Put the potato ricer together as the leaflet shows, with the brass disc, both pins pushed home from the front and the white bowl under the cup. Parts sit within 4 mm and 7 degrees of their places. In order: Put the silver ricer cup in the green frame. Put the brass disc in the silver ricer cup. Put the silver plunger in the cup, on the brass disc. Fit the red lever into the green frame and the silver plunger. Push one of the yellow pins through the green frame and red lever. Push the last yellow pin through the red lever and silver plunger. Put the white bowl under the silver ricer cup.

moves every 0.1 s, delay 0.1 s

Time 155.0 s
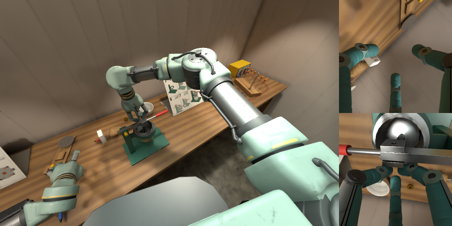C546 R460616358513599512401513494010t500486647i511506646m489506646e520542335 L390636308449556565415475454058t500537647i532482647m468482647e368600224 E483545

L464507501483492482500
L466506502483492482500
L468506503483492482500
L470506503484492482500
L470506504484492482500
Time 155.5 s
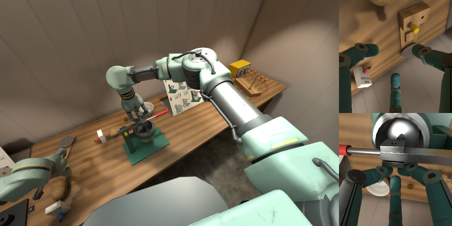C546 R460616358513598512401513494010t500486647i511506646m489506646e520542335 L374641309461583540415486449058t500537647i532482647m468482647e361586224 E483545

L471507504484492481500
L472507506484492481500
L473507507484492481500
L474507507485493482500
L476506507485493483500
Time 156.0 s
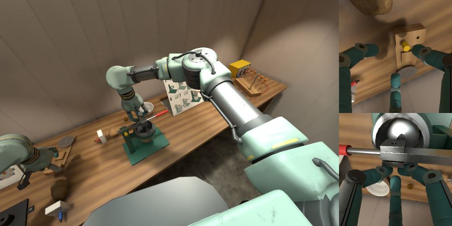C546 R460616358513598512401513494010t500486647i511506646m489506646e521542335 L363644310480596519419494442058t500537647i532482647m468482647e361583230 E483545

L480505506487494485500
L485504504490495488500
L490502502494496492500
hold
L499499500499499499500
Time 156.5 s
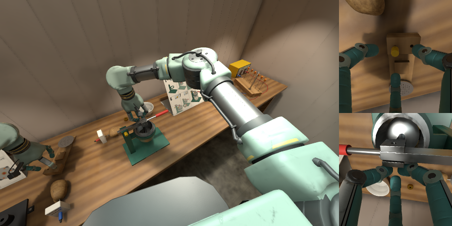C546 R461616358513599512401513494010t500486647i511506646m489506646e521542335 L355647312499600501423500436058t500537647i532482647m468482647e363583240 E483545

hold
hold
hold
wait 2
L502498498
hold
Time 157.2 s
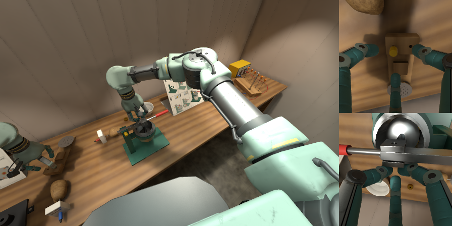C546 R461616358513599512401513494010t500486647i511506646m489506646e521542335 L355647312500600500424500435058t500537647i532482647m468482647e363583241 E483545

hold
L502498499
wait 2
L502500500t500492500i493504500m508504500
L502503499t500488500i490506500m511506500
L502508499t500488500i489506500m511506500
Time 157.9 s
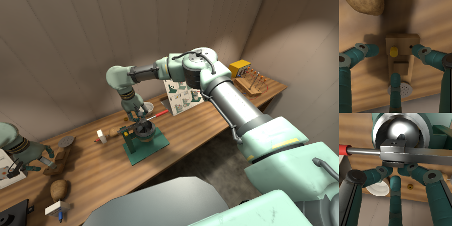C546 R461616358513599512401513494010t500486647i511506646m489506646e521542335 L355647312500600500424500435054t500535647i531482647m470482647e363583241 E483545

L502512499t500488500i489506500m511507500
L503513500t500488500i489506500m511507500
L503512500500500500500t500489500i489506500m510506500
L502509499t500493497i491505496m510505495
L502506499t500497500i497502499m504502499
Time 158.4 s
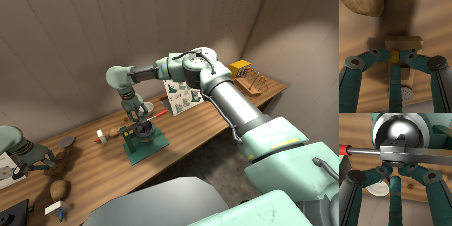C546 R461616358513599512401513494010t500486647i511506646m489506646e521542335 L355652312500600500424500435015t500515647i514492647m486492647e364586242 E483545

Lt500495498i493504497m508504497
Lt500487494i483510491m517509491
L501500499t500478487i473516480m527515480
Lt500478486i473516479m527515478
Lt500480488i475514482m525514481
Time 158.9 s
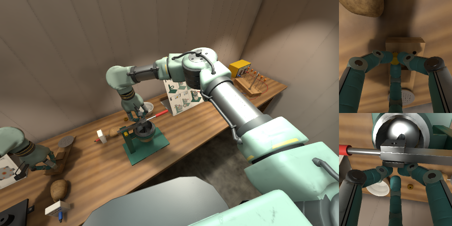C546 R460616358513599512401513494010t500486647i511506646m489506646e520542335 L355654312500600500424500435008t500512646i511493646m490495646e365586242 E483545

Lt500482489i476514483m523513483
Lt500482490i477514484m523513484
hold
Li477513484
Lt500483490m522512485
hold
Li478513485
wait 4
L501496499
L501491498
L503483498500500501500
L506477498502500502500
R502498498501500500500 L513475496505500505500
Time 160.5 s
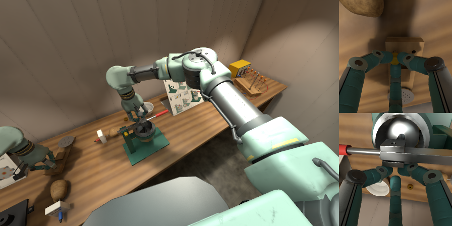C546 R461616358513599512401513494010t500486647i511506646m489506646e521542335 L355652312500600500424500435008t500512646i511493646m490494646e364586242 E483545

L521477494509500508500
L531481491513499511500i479513485m521512485
L538485489517499514500
L543487489519500515500
L545488490520500516500
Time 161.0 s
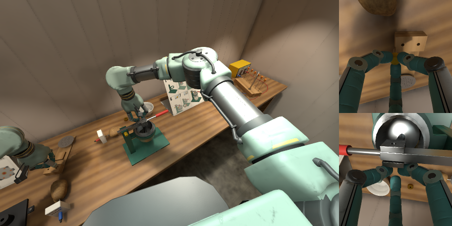C546 R461616358513598512401514494010t500487647i511506646m489506646e521541335 L363644310488598513424499435008t500512646i512494646m490495646e361582233 E483545

L546489492520501516500
Rt500501500 L546489493520501516500
L546490494520501516500
L546489495520500516500
L547489496520500516500
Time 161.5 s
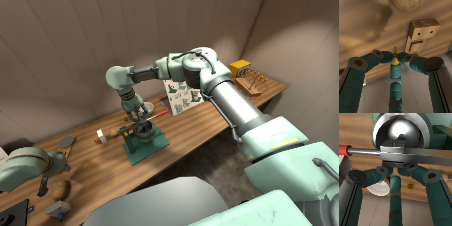C546 R460616358513598512401514494010t500487647i511506646m489506646e520541335 L380640308467586539424500436008t500512646i512494646m490495646e361587226 E483545

L548489497520501516500
Rt500499500 L550489498520502517500
L551489499520502517500
L553488501520502517500
L554488502520502516500
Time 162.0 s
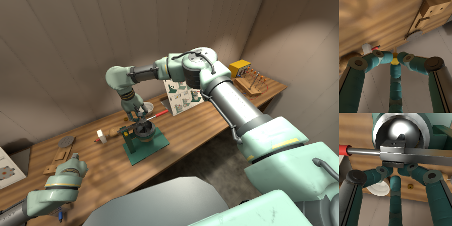C546 R460616358513598512401514494010t500487647i511506646m489506646e520542335 L399636308451563560422499437008t500512646i512494646m490495646e372604231 E483545

L556487503521502516500
L558488505521503516500e548537522
L561487508521503516500e549532525
L564487510520504515500e550528526
L566486514519504514500e554525525
